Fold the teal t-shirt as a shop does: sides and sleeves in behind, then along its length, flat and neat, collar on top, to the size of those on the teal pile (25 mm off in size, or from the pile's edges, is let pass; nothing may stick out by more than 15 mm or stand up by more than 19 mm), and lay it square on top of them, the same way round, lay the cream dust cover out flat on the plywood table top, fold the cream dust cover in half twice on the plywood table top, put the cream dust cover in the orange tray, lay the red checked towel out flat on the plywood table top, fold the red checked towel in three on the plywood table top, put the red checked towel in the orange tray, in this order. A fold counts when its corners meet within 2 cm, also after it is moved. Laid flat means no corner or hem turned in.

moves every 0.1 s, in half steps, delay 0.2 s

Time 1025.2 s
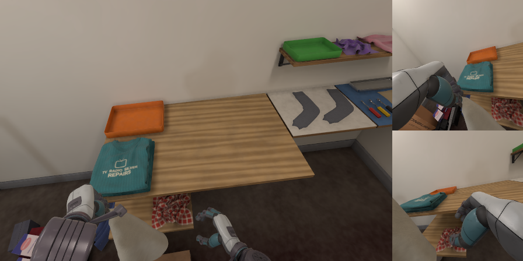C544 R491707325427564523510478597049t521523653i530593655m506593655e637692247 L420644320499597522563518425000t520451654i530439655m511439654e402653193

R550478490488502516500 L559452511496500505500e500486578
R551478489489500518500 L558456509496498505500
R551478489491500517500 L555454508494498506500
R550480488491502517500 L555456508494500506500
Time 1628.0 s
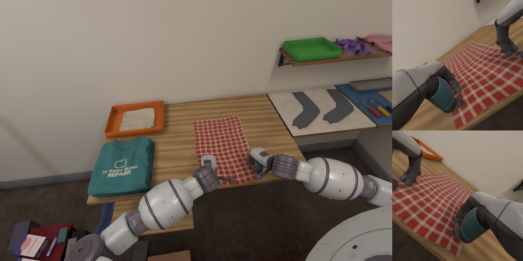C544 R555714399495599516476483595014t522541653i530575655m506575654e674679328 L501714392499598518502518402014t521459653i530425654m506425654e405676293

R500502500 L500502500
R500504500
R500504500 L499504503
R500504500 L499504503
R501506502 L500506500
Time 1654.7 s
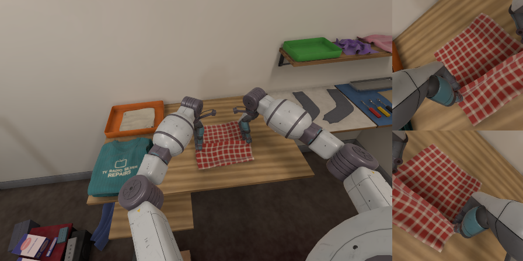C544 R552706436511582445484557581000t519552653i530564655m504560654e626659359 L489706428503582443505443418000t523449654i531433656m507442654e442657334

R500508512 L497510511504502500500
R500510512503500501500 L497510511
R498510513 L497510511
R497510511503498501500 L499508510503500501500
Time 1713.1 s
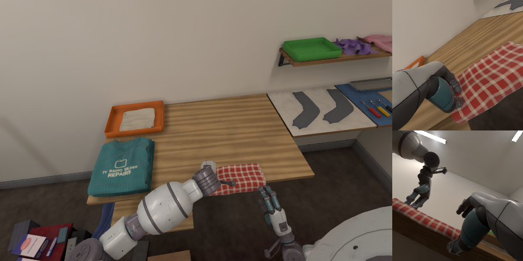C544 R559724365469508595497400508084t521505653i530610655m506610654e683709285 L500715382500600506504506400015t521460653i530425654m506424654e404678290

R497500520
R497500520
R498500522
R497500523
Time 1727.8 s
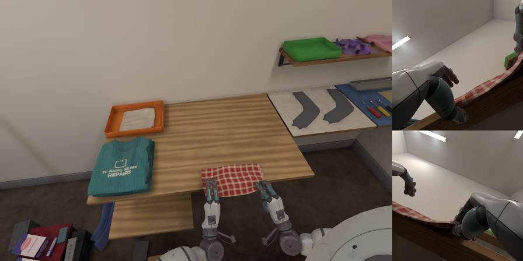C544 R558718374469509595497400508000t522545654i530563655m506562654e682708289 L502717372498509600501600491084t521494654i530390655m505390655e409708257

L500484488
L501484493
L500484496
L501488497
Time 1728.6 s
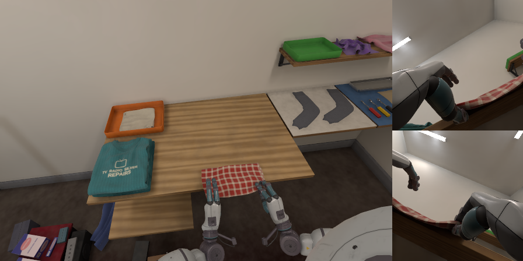C544 R558718374469509595497400508000t522545654i530563655m506562654e682708289 L502712369497509600501600491084t521494654i530390655m505390655e407706256

hold
L500502500t500497500i500503500m500504500
Lt500496500i500504500m500505500
L500504500i500504500m500505500
L500504500t500496500i500504500m500505500
L500504500i500505500m500505500
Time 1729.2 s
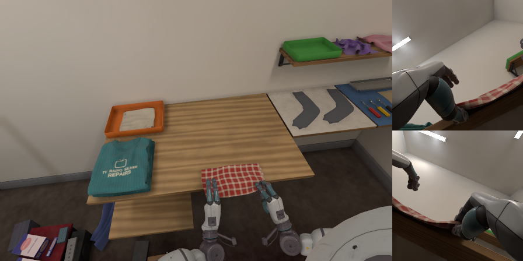C544 R558718374469509595497400508000t522545654i530563655m506562654e682708289 L502712369498509600501600491078t521491654i530393655m505394655e407706256

L500504500t500497500i500505500m500505500
L500504500t500497500i500505500m500505500
L500504500t500496500i500505500m500505500
L500504500i500505500m500505500
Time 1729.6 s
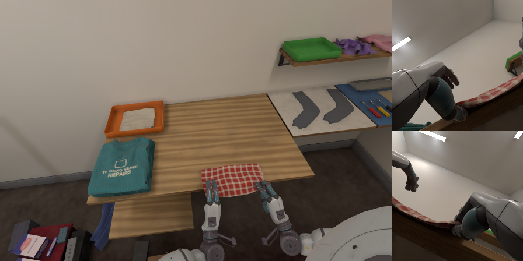C544 R558718374469509595497400508000t522545654i530563655m506562654e682708289 L502713369498509600501600491069t522488654i530398655m505399655e407707255

L500504500t500496500i500505500m500506500
L500504500t500496500i500505500m500506500
L500504500t500496500i500505500m500506500
L500504500t500496500i500506500m500506500
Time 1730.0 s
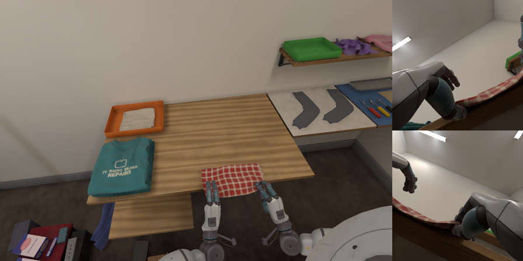C544 R558718374469509595497400508000t522545654i530563655m506562654e682708289 L502714369498509600501600491058t522484654i530405655m506406655e407707255

L500504500t500495500i500506500m500506500
L500504500t500495500i500506500m500506500
L500504500t500495500i500506500m500506500
L502504499t500495500i500506500m500506500
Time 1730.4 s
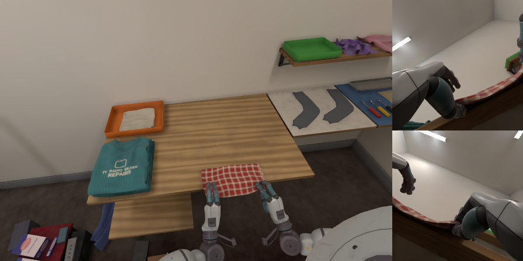C544 R558718374469509595497400508000t522545654i530563655m506562654e682708289 L502715369498509600500600491046t522479654i530412655m506414655e408707255

L502504499t500494500i500506500m500506500
L500504500t500494500i500506500m500506500
L498504501t500494500i500506500m500506500
L500504500t500494500i500506500m500506500
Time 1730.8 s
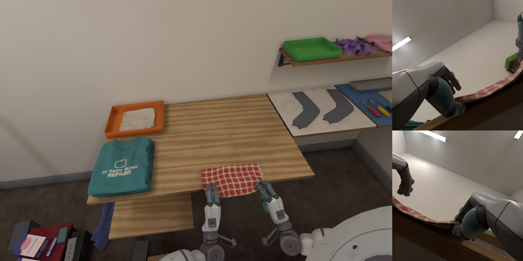C544 R558718374469509595497400508000t522545654i530563655m506562654e682708289 L502715369498509600500600491032t522473654i530419655m506421655e408708255

L500504500t500494500i500506500m500506500
L500504500t500494500i500506500m500506500
L500504500t500494500i500506500m500506500
L500504500t499494500i500506500m500506500
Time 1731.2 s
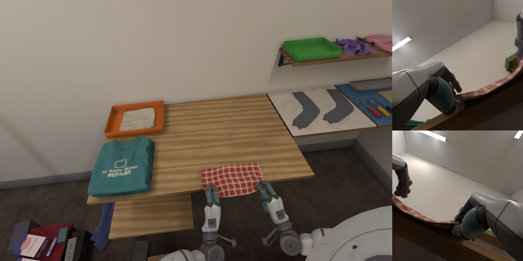C544 R558718374469509595497400508000t522545654i530563655m506562654e682708289 L502716369498509600501600491018t522466654i530426655m506429655e408708255

L500504500t499494499i500507499m500506499
L500504500t500493499i500507499m500506499
L500504500t500494500i500506500e498496505
Li500504500
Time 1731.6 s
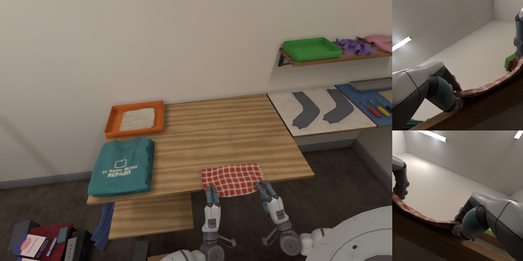C544 R558718374469509595497400508000t522545654i530563655m506562654e682708289 L502717369498509600501600491003t521459653i530434655m506436655e408708255

Lt500494500
Lt500492499
Lt501490497i499507498m501503499
Lt502475491i499517493m501509496
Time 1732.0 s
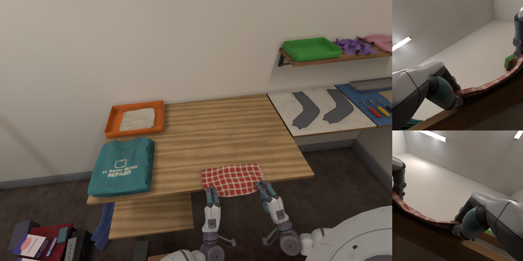C544 R558718374469509595497400508000t522545654i530563655m506562654e682708289 L502717369498509600501600491000t521456654i530436655m505438655e408708256

Lt504462483i498526488m501513493
Lt505457480i497527486m501513492
Li496526487m502511494
Li497528486
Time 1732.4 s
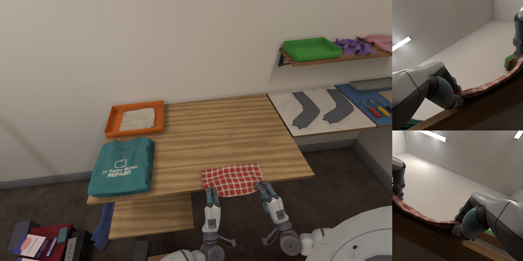C544 R558718374469509595497400508000t522545654i530563655m506562654e682708289 L502717369498509600500600491000t522456654i531438655m505442653e408708256

hold
L501502502
hold
hold
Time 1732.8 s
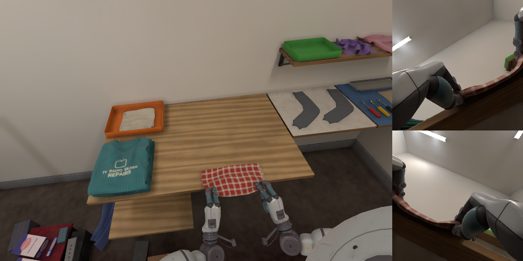C544 R558718374469509595497400508000t522545654i530563655m506562654e682708289 L502717369498509600500600491000t522455654i530436655m505443653e408708256

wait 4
L498502501
hold
hold
hold
R500494500497500499500 L501494502496500500500
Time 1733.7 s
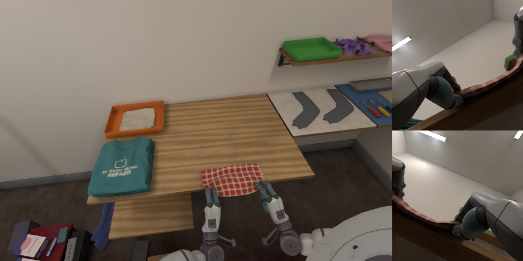C544 R558718374469509595497400508000t522545654i530563655m506562654e682708289 L502718369498509600500600491000t522455654i530436655m505443653e408708256

R498486501495500498500 L501486502493500499500
R499474503492500498500 L501474502491500500500
R498468505488500495500 L502466503488502500500
R499460507485500494500 L499460507487502501500
R498458508484500495500 L499460510484500500500
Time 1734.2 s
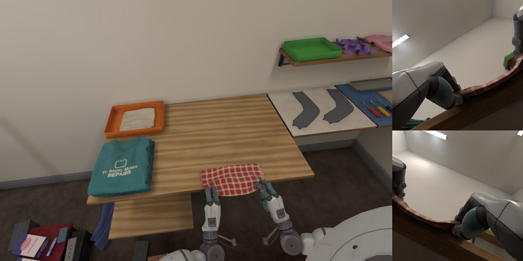C544 R558714375469513594496401512000t522545654i530563655m506562654e684705289 L502715370497514599500599486000t522455654i530436655m505443653e406706255

R498460508483500494500 L499460510481500499500
R498462513481500495500e515474515 L500462512479502500500e481472511
R499464514480500493500e513474518 L498464513478502501500e480468513
R497466515480502493500e507478521 L497466515478502501500e481470515
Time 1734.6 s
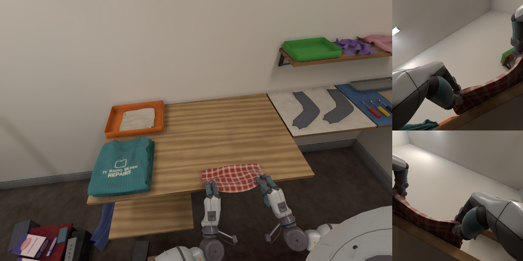C544 R557707376470526592492403524000t522545654i530563655m506562654e687701291 L502707372498526597501597474000t522455654i530437655m505443653e403701256

R498468517480502493500e505478520 L498468517479502500500e485472515
R497468520480502493500e502478524 L499470519479502500500e487472519
R498470522480502493500e501478527 L497470520478502498500e488470523
R496472521478502494500m501488493e499478531 L497472523477502499500
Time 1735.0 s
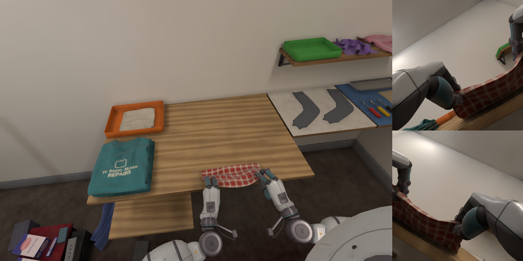C544 R557701380472540587488408538000t522545654i530563655m506562654e689696295 L501701375499540592500592460000t522455654i530437655m505443653e400695260

R497472523478502494500e498476533 L496470525478502501500
R497470523481502495500e496474534 L498470524479502500500
R497472523480502493500e496474537 L497472523479502500500
R497470523480502493500 L496470525479502500500
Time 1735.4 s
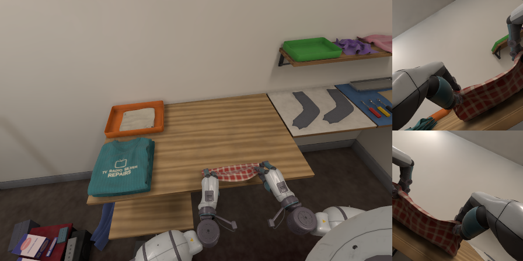C544 R556696384475554581485416551000t522545654i530563655m506562654e688692302 L501696379500554584499584446000t522455654i530437655m505443653e398689265

R495470524480502493500 L496470525478502501500
R493470525481502495500 L494470526479502500500
R491468525482502496500 L490468526482504501500
R487468526482502496500 L485466527482504501500
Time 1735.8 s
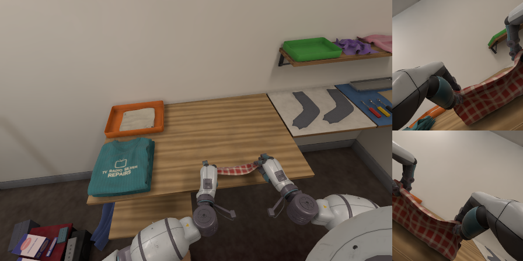C544 R555690388479565573482424563000t522545654i530563655m506562654e686687310 L500691384501566576499576434000t522455654i530437655m505443653e396682272

R482466526484504495500 L482464529482504501500
R480466525483504494500e465478556 L480466530482504501500
R475466525483502494500e462476558 L475468533482504501500
R474466526484502495500e458478556 L474468531482502501500
